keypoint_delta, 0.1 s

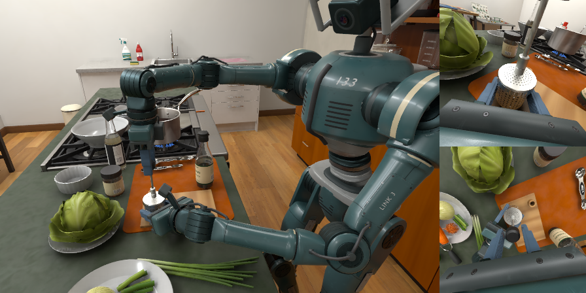R -179 342 593, 0 100 0, -4 0 100, 36. L -184 480 599, -67 31 68, 71 0 70, 55. Base. Camera 513, 0 44 90, 100 1 0

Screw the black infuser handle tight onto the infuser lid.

R500500499500500522502500478 L500500500490500490510500510 B500500500
